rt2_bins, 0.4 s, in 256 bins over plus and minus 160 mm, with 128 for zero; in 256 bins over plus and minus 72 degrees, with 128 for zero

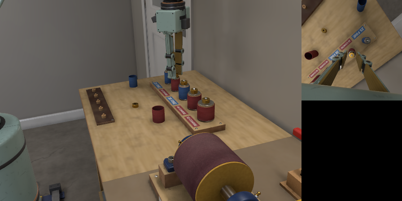R 154 -725 907, 0 0 -100, 65 -76 0, 41. Base. Camera -930 -314 1300, 88 -24 -41, -29 -95 -6

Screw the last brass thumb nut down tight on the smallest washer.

0 127 136 145 128 128 131 196 128 128 128
